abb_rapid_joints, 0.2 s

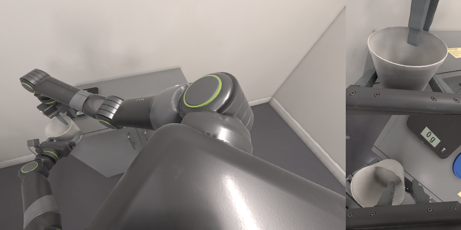R joints 56 5 50 13 -103 11, 681 -169 932, 0 5 -100, 0 -100 -5, 38. L joints 41 -12 39 67 -41 95, 680 -119 868, 47 -81 -34, -86 -50 0, 96. Torso joints 772. Camera 93 -65 1474, 28 -52 -81, -88 -48 0
T_ROB_R: MoveAbsJ [55.7,5.4,49.7,12.5,-102.8,10.6], vmax, fine, tool0;
T_ROB_R: g_MoveTo 38.0;
T_ROB_L: MoveAbsJ [40.6,-11.9,39.2,66.9,-40.9,95.0], vmax, fine, tool0;
T_ROB_L: g_MoveTo 95.7;
Set_torso [772.2];

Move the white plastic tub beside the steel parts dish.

T_ROB_R: MoveAbsJ [55.3,5.4,49.1,12.5,-101.7,10.3], vmax, fine, tool0;
T_ROB_L: g_MoveTo 81.0;
